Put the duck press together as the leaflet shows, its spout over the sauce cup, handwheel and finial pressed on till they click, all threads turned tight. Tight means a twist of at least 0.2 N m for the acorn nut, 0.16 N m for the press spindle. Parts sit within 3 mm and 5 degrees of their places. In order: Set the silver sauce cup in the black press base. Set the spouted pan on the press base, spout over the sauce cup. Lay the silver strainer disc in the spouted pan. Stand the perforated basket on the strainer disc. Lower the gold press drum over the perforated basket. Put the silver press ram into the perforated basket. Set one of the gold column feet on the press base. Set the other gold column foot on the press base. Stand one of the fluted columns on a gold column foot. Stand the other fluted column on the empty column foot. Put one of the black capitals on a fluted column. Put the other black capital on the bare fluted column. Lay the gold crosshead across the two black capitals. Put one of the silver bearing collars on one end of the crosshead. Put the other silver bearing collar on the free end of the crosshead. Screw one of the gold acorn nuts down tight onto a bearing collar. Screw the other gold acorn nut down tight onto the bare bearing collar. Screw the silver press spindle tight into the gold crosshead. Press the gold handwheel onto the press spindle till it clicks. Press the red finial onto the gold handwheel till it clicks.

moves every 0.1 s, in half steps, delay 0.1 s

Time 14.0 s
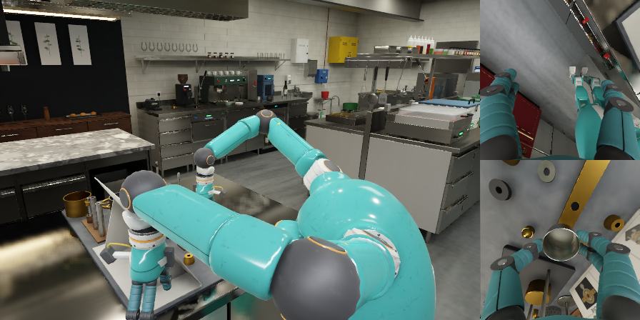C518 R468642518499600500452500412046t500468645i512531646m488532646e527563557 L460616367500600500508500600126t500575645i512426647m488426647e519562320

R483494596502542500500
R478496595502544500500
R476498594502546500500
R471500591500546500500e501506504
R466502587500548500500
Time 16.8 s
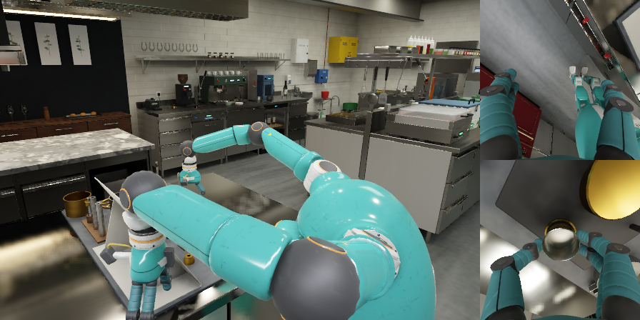C518 R446650565500600501400500507046t500468645i512531646m488532646e518574556 L460616367500600500508500600126t500575645i512426647m488426647e519562320

R500506500
R500506500
R500508500
R500510500
R500508500
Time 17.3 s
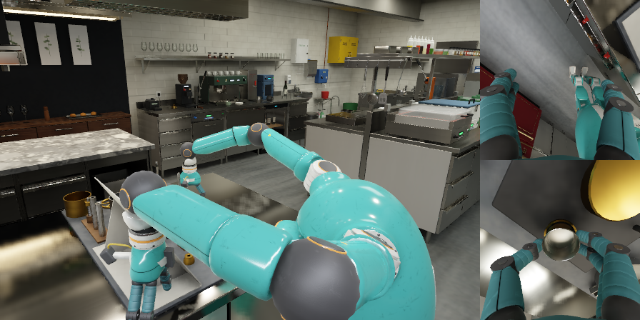C518 R446652565500600501400500507046t500468645i512531646m488532646e518575556 L460616367500600500508500600126t500575645i512426647m488426647e519562320

R500506498
hold
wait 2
Lt500502499i500498499m500498499
Lt500509495i500491496m500491496
Lt500518488i500481489m500481489
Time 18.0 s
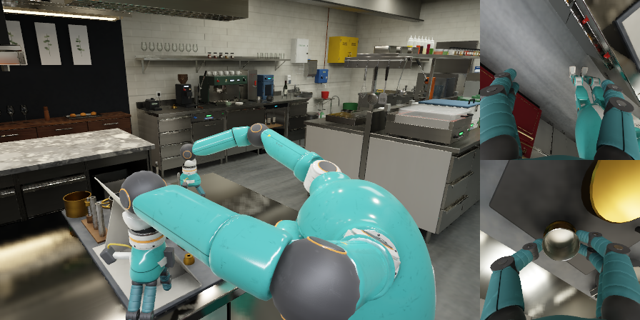C518 R446653565500600501400500507046t500468645i512531646m488532646e518576556 L460616367500600500508500600126t500580643i512421645m488421645e519562320

Lt500524483i500476485m500476485
Lt500520484i500479485m500479485
Li500487490m500487490
Lt500504495
hold
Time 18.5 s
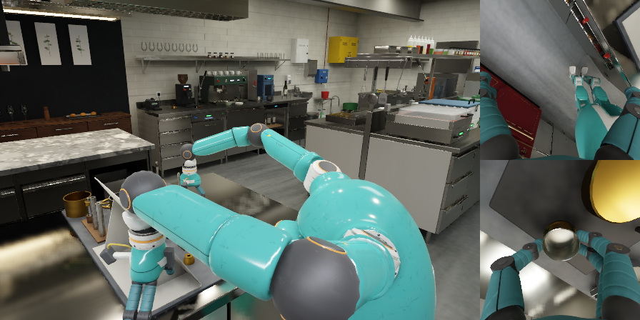C518 R446653565500600501400499507046t500468645i512531646m488532646e518576556 L460616367500600500508500600126t500602626i512398629m488398629e519562320

hold
Rt500508498i500493499m500493499
Rt500501500i500499500m500499500
Rt500499500i500502500m500502500
Rt500498500i500503500m500503500
Rt500497500i500504500m500504500
Rt500492500i500508500m500508500
Rt500492500i500508500
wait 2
